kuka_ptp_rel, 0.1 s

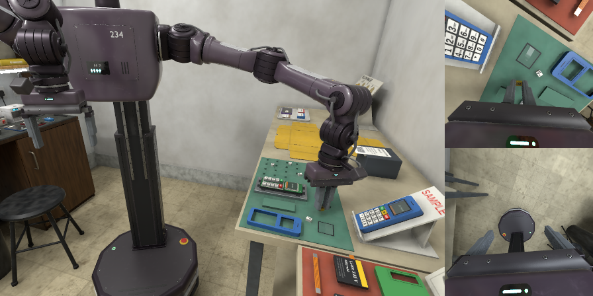R joints 130 23 -118 123 -61 24 -172, 371 -61 1057, 0 0 -100, 0 -100 0, 110. L joints 63 65 -69 51 -80 -6 -108, 471 580 884, 0 0 -100, -3 -100 0, 13. Torso joints 780. Base. Camera 947 222 1276, -90 15 -40, 16 99 2

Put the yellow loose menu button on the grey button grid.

L: PTP_REL {A1 -2.88, A2 3.87, A3 1.92, A4 7.17, A5 0.00, A6 0.50, A7 11.33}
L: GRIP(10.3)
